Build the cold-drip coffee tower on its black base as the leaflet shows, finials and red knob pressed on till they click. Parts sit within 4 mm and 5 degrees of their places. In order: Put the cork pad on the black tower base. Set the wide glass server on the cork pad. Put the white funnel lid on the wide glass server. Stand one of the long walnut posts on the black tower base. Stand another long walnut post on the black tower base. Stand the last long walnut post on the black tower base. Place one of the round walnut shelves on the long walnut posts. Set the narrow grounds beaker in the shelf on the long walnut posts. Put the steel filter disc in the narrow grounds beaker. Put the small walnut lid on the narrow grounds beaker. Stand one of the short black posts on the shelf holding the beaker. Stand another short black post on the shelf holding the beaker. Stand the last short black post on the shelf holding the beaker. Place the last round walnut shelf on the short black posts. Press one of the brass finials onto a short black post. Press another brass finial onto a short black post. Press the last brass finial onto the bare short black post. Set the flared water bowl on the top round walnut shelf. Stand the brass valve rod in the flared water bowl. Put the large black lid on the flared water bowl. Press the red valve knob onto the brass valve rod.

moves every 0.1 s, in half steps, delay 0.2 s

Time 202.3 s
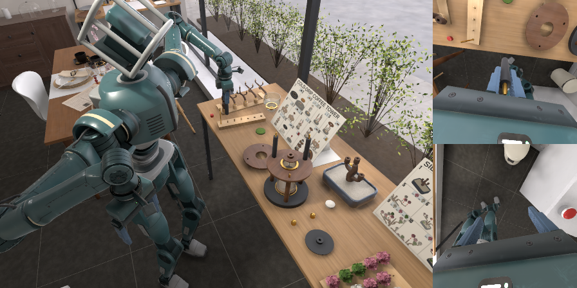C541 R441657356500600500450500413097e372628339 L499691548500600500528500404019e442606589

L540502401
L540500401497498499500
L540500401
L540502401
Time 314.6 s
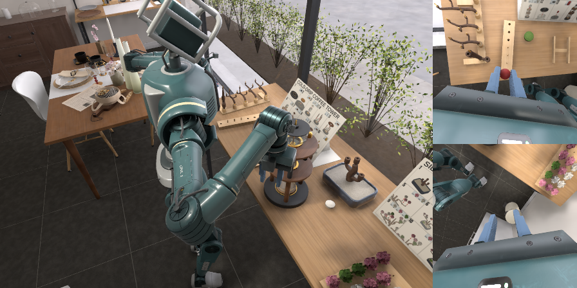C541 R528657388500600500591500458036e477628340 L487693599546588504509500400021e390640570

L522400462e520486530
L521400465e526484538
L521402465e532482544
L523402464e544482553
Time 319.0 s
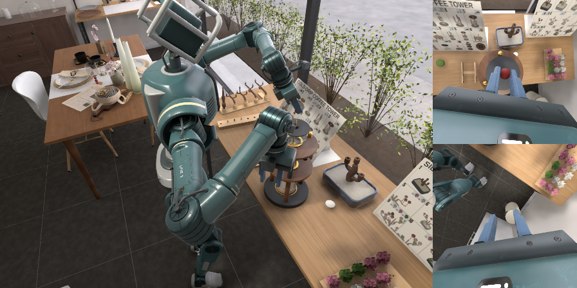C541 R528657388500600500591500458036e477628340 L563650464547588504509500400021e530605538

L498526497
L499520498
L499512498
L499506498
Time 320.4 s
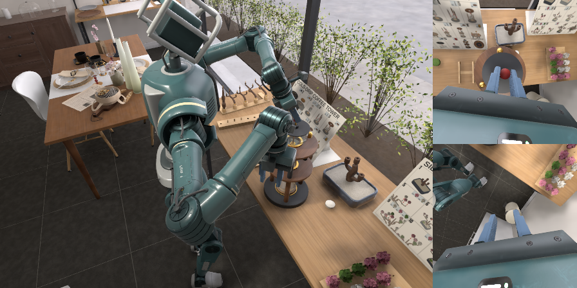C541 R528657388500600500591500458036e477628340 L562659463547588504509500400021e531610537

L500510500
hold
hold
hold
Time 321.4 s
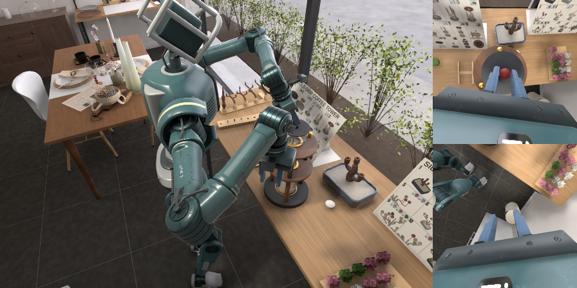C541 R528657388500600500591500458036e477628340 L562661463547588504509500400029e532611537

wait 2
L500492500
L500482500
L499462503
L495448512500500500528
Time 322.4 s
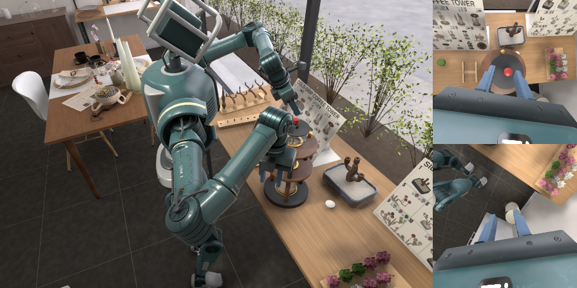C541 R528657388500600500591500458036e477628340 L560650468547588504509500400046e530606540

L457490589e470492589
L457490589
L456490585
L460492576
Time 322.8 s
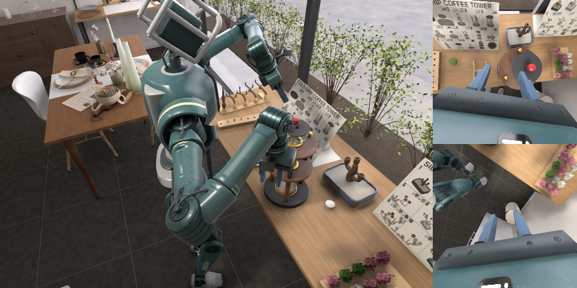C541 R528657388500600500591500458036e477628340 L551646486547588504509500400060e525603557

L472494555
L483498535
L494498517
L499500505
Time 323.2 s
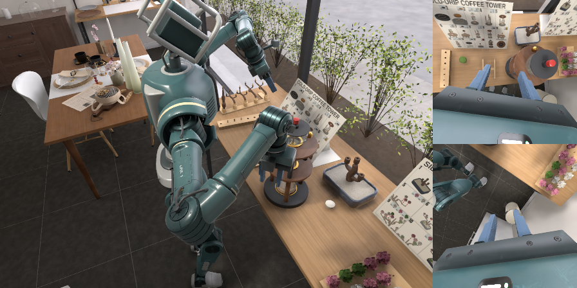C541 R528657388500600500591500458036e477628340 L544644500547588504509500400060e517604573

hold
hold
hold
hold
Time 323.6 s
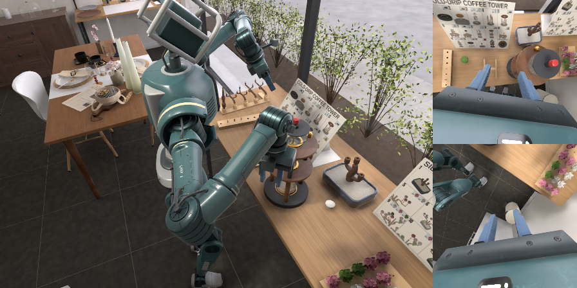C541 R528657388500600500591500458036e477628340 L543644501546588504509500400060e515604575

hold
hold
hold
hold
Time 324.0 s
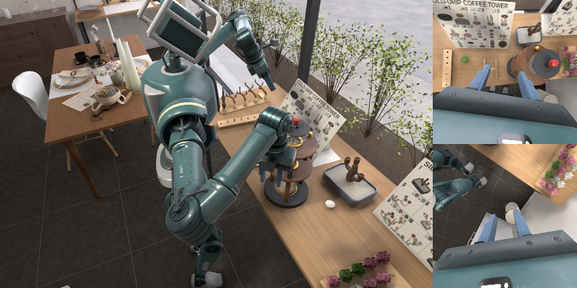C541 R528657388500600500591500458036e477628340 L543644501546589504509500400060e516604575

hold
hold
hold
hold
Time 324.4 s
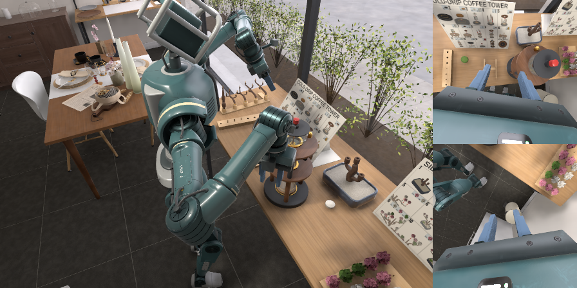C541 R528657388500600500591500458036e477628340 L543644501546589504509500400060e516604575

done
